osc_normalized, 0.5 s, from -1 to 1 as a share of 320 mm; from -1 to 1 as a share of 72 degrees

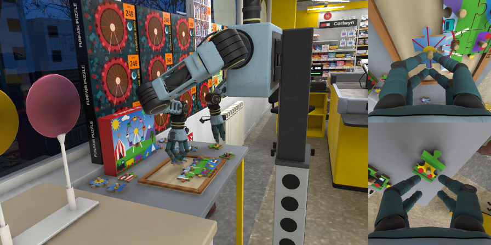R 293 -356 58, -12 -7 -99, 50 -87 0, 32, tips 19 -24 131, 19 24 131, -19 24 131, -19 -24 131. L 366 18 70, 1 14 -99, -100 10 0, 6, tips 18 12 131, 19 -11 131, -19 -7 129, -19 5 129. Base. Camera -156 1012 518, 42 -87 -25, -90 -42 -5

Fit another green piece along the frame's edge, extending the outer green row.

[0.001, 0.001, -0.004, 0.000, 0.000, 0.000, 0.42, 0.000, 0.000, 0.000, 0.000, 0.000, 0.000, 0.000, 0.000, 0.000, 0.000, 0.000, 0.000, 0.000, 0.003, -0.006, 0.000, 0.000, 0.000, 1.00, 0.000, 0.000, 0.000, 0.000, 0.000, 0.000, 0.000, 0.000, 0.000, 0.000, 0.000, 0.000, 0.000, 0.000, 0.000]
